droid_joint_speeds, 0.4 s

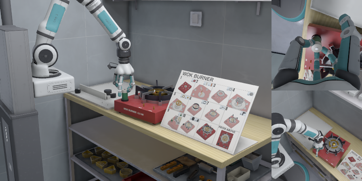R joints 14 15 128 1 36 15, 456 -99 133, 1 0 -100, 87 -50 1, 27, tips 0 -21 146, 89 -29 145, 13 18 147, -12 18 146, -89 -29 145. Torso joints 688. Base. Camera -443 -1584 626, 53 80 -28, 84 -55 -1

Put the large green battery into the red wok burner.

[0.00, 0.05, 0.00, 0.00, -0.06, 0.00, 0.92, 0.000, 0.000, 0.000, 0.000, 0.000, 0.000, 0.000, 0.000, 0.000, 0.000, 0.000, 0.000, 0.000, 0.000, 0.000, 0.000, 0.000, 0.000, 0.000]
